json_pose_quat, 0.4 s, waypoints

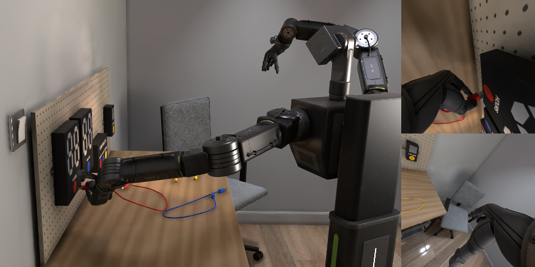R 562 -94 450, 0 0 -100, 100 0 0, 81, tips 13 -10 103, 18 89 104, 3 90 105, -11 90 102, -24 88 86. L 266 770 147, 100 9 -2, 2 -3 100, 1, tips 15 -29 104, 14 -48 105, 6 -38 53, -9 -36 47, -18 -35 43. Base. Camera -1047 1079 654, 86 -45 -24, -46 -89 3
{"right": {"position": [0.562, -0.094, 0.450], "rotation": [0.000, -0.707, -0.707, 0.001], "gripper": 0.081, "thumb": [0.013, -0.010, 0.103], "index": [0.018, 0.089, 0.104], "middle": [0.003, 0.090, 0.105], "ring": [-0.011, 0.090, 0.102], "little": [-0.024, 0.088, 0.086]}, "left": {"position": [0.266, 0.770, 0.147], "rotation": [0.465, 0.488, 0.521, 0.524], "gripper": 0.001, "thumb": [0.015, -0.029, 0.104], "index": [0.014, -0.048, 0.105], "middle": [0.006, -0.038, 0.053], "ring": [-0.009, -0.036, 0.047], "little": [-0.018, -0.035, 0.043]}, "base": [0.000, 0.000, 0.000]}

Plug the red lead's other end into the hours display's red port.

{"right": {"rotation": [0.000, -0.707, -0.707, 0.002]}, "left": {"position": [0.267, 0.774, 0.147], "rotation": [0.482, 0.508, 0.500, 0.509], "gripper": 0.000, "thumb": [0.016, -0.044, 0.099], "index": [0.016, -0.033, 0.099], "ring": [-0.009, -0.035, 0.047]}}
